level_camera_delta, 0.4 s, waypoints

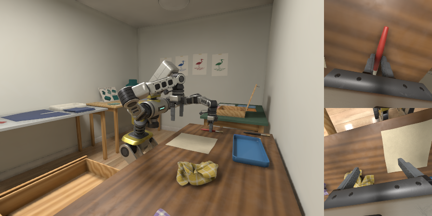R 87 201 899, 0 100 0, 47 0 88, 110. L 390 390 1243, 0 100 0, 44 0 90, 20. Base. Camera 1203, 0 17 99, 100 0 0

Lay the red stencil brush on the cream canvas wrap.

R500500500 L497488498500501500492 B499500500
